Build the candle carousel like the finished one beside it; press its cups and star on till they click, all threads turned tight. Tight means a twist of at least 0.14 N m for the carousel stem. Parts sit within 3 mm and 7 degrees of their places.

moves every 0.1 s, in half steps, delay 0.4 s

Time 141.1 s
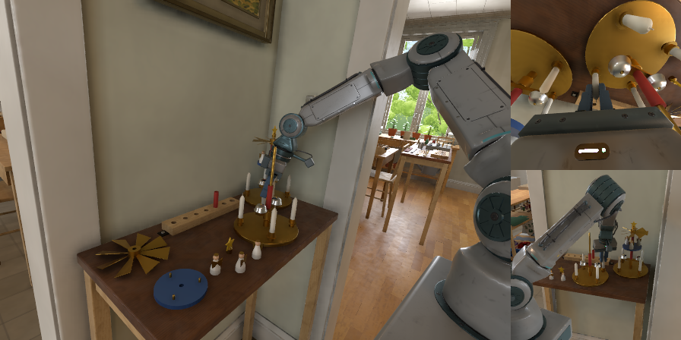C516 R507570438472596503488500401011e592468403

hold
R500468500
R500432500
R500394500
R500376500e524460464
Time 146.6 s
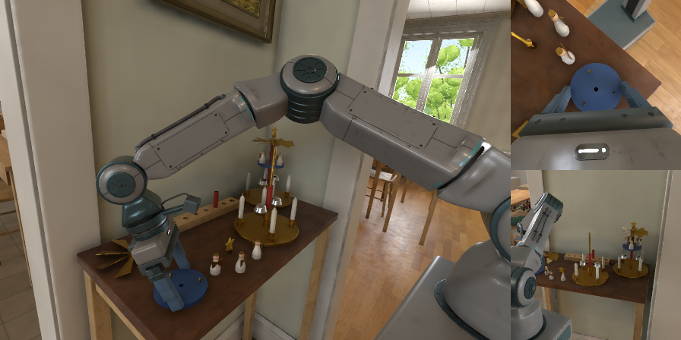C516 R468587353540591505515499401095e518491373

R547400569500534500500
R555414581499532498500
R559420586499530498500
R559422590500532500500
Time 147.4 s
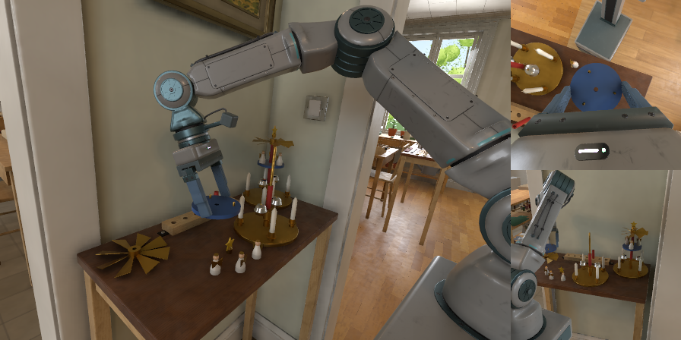C516 R482549373539592489475499403095e540468380

R558422589502530499500
R558424589500532500500
R556428590500532500500
R556456585499536498500
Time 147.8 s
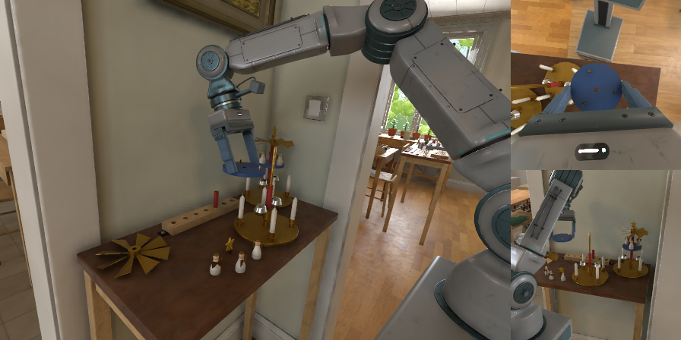C516 R494533391535592480454499411095e555460384

R549490575501540497500
R531520549499532498500
R512532521500520500500
R501526502
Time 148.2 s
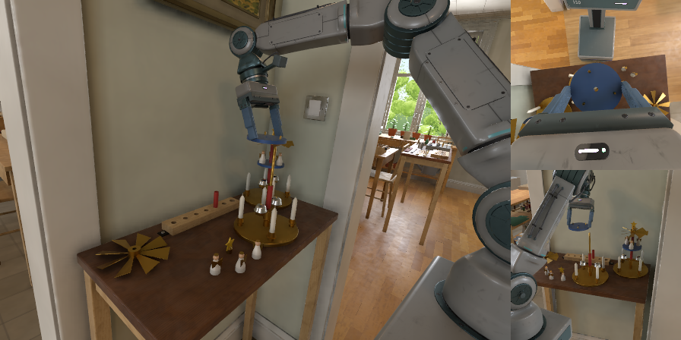C516 R505518409530592473435499424095e565456385

hold
hold
hold
hold
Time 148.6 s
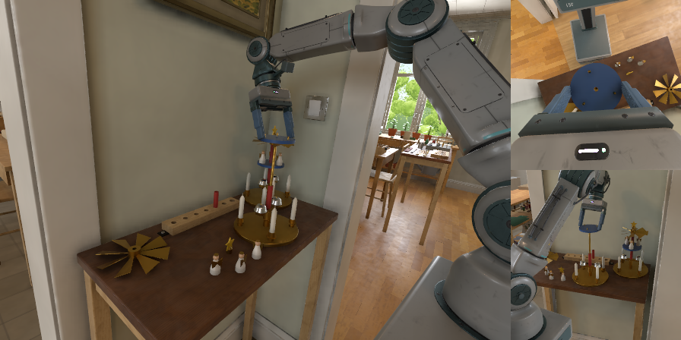C516 R511522418524591467421499439095e569457389

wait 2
R500508500
R499516498
R499520498
R500522500
R500536500e503510512
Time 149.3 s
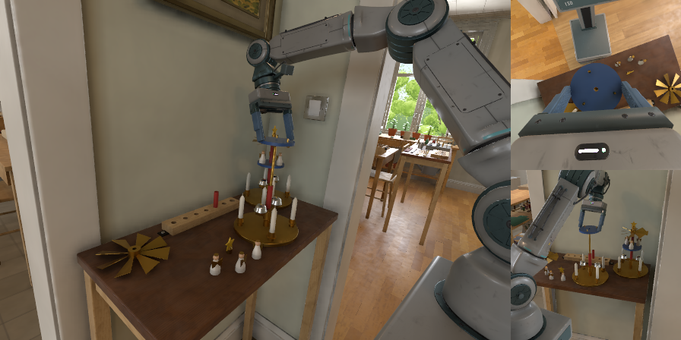C516 R511522418524591467421499439095e569457389

R500556500e502514518
R500574500e499518520
R500582500e495522521
R500582500e495524521
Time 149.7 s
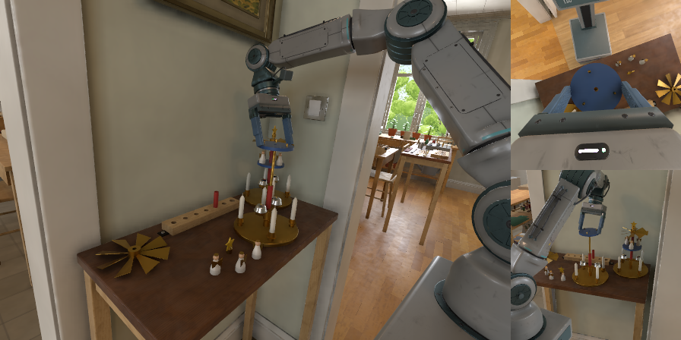C516 R511526418525591467421499439095e569458389

R500574500e494522519
R500554500e496516515
R500534500e497512509
R500516500
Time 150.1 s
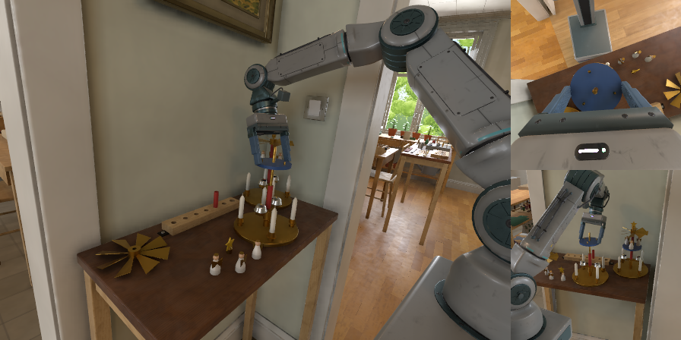C516 R511540418525591467421499439095e569462393

hold
hold
R502500499500500500515
hold
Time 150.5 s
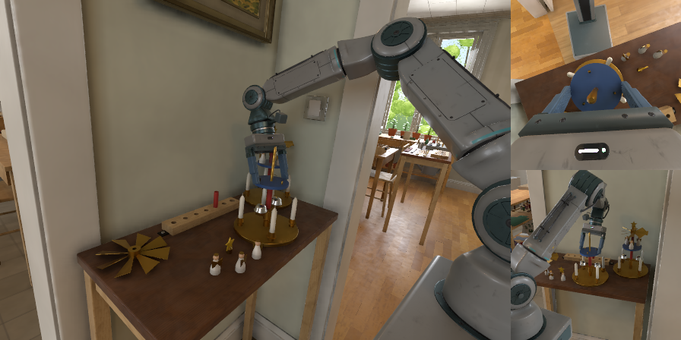C516 R511551418525591467421499439095e568466397

hold
hold
hold
hold
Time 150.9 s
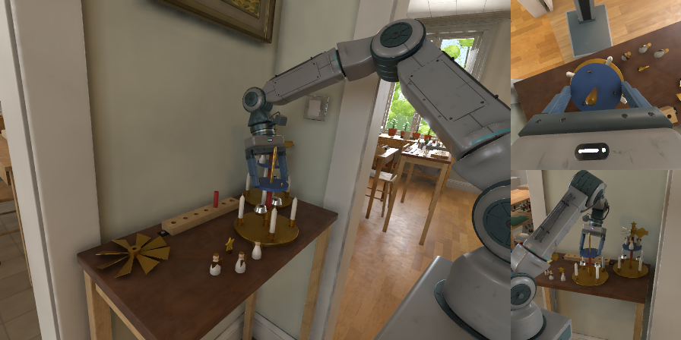C516 R511553418524591467421499439107e568466397

R498472501503502501500
R498440501505506504500
R496406501513516508500
R495396496521526513500
R490420482525532515500
R490464463527534515460
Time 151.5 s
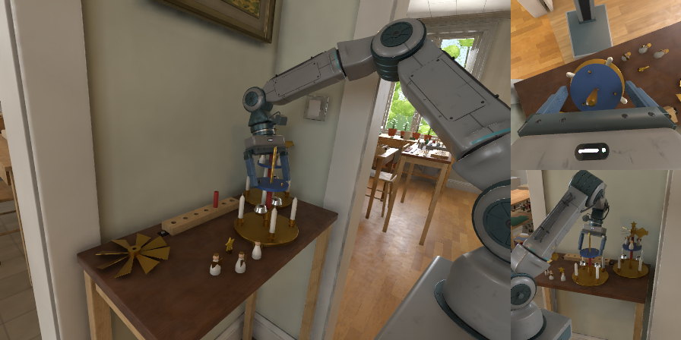C516 R511551418524591468421500439110e568465396

R487524446528532512460e524450435
R485568432527530511460
R484594426526530509466
R485598428526530506500
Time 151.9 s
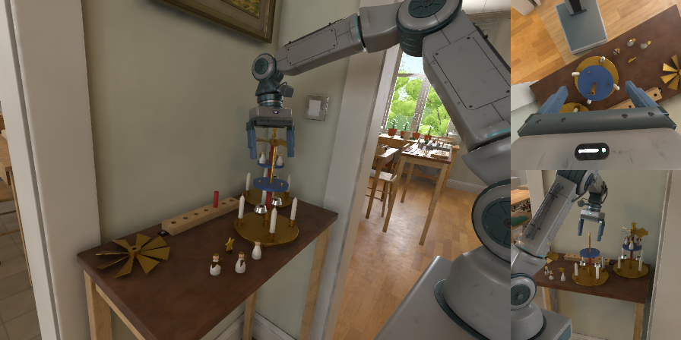C516 R509533417512596477412500452110e574452385

R485598425528528505500
R488598429528528505500
R490598439525528505500
R492592452522526504500
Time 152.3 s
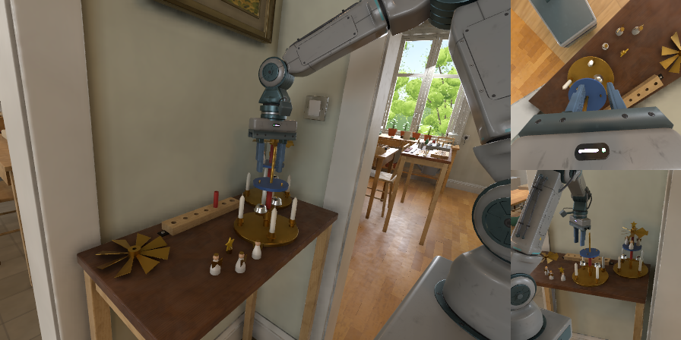C516 R507543404502600494404500473036e576444372

R495572472518520502500
R498548487513512501500
R501524497
hold
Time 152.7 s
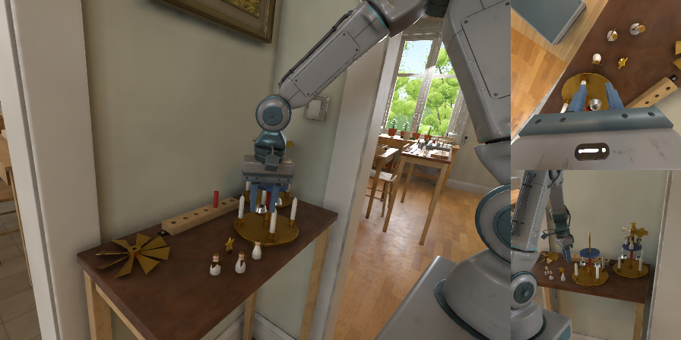C516 R504564390499599513400500493036e565443365

R501500502500502500500
hold
hold
R498516501
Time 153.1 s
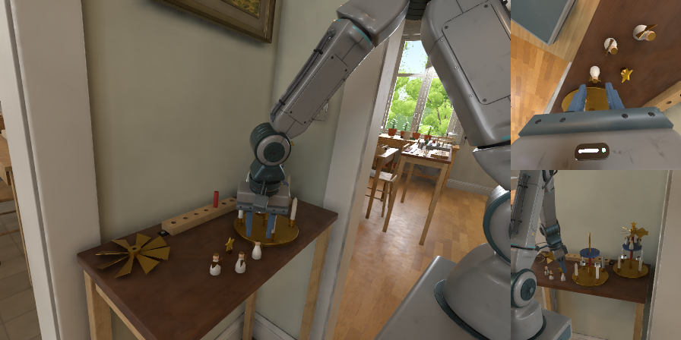C516 R504575386500598522400499502036e555447361

R500530500e480516514
R500536500
R500530500500502500500
R500518500
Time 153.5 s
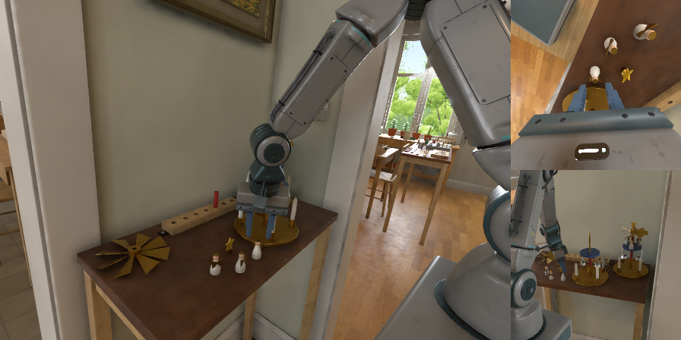C516 R504575386500598522400499503036e554447361

hold
hold
R502500499500500500464
hold
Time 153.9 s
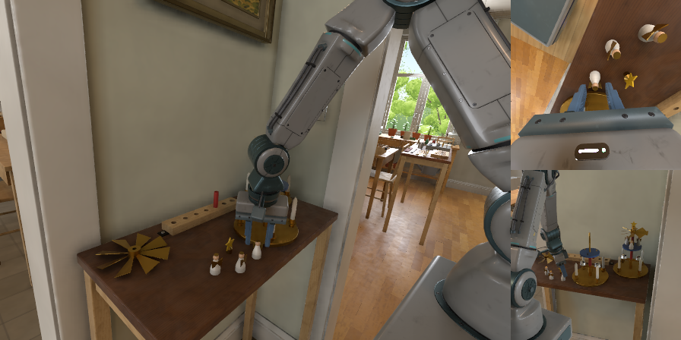C516 R504581386500598522400500504036e550450364

R500500500
hold
hold
hold
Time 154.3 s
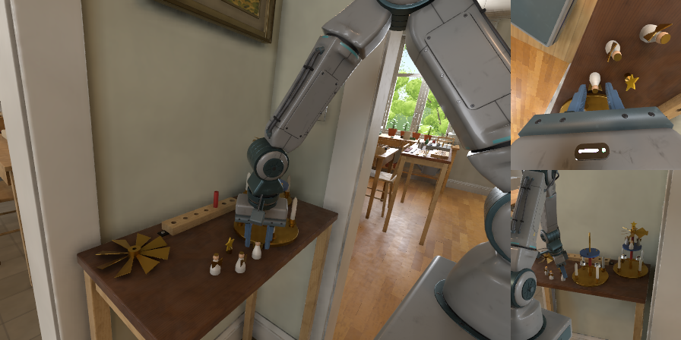C516 R504582386501598522400500504025e549450364

R500468500500488500500
R498432501500474500500
R499392503500460500500
R502372506500450500500
R509366523500440500500
R519376545500436500500
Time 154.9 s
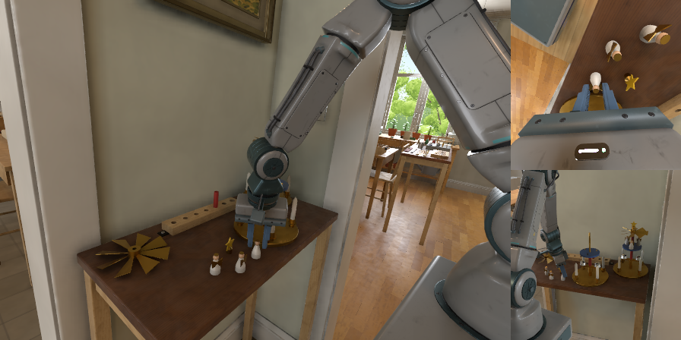C516 R504580386500598522400500501024e551449363

R532398575499436498500
R541420596499438498500e566490501
R545448605500438500500
R543470599500440500500
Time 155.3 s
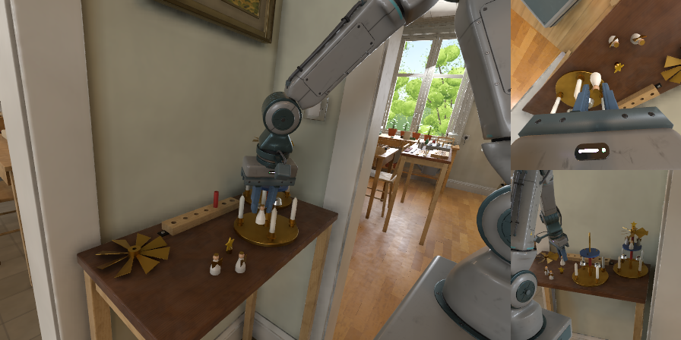C516 R504556388492597521405499468024e570439357

R531500566500452500500
R515520533502468499500
R504520509502484499500
hold
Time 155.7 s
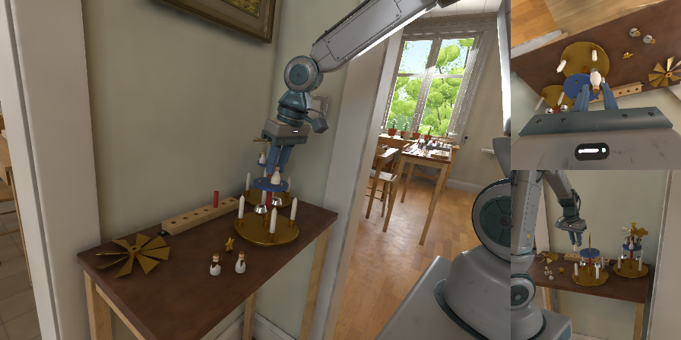C516 R511539405484597516428499431024e584436356

R500502500500498500500
hold
hold
hold
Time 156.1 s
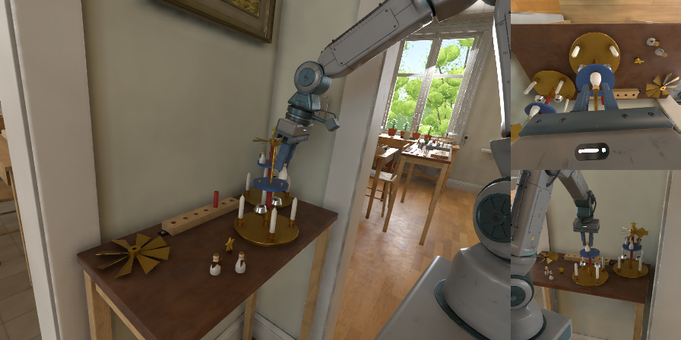C516 R515540414481597512447500415024e588438363

hold
R500506500
R502514499
R502518499500498500500
R500516500
R500514500
